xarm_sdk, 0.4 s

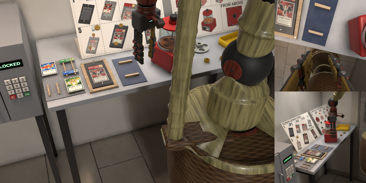R 368 215 142, 0 1 -100, 46 -89 -1, 42. Camera -567 368 775, 75 -10 -65, -13 -99 0
arm.set_servo_cartesian([368.3, 214.6, 141.9, -179.5, -0.2, 27.7])
arm.set_gripper_position(268)

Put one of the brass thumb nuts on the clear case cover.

arm.set_servo_cartesian([351.9, 115.7, 150.6, -179.8, 0.2, 35.5])
arm.set_gripper_position(237)
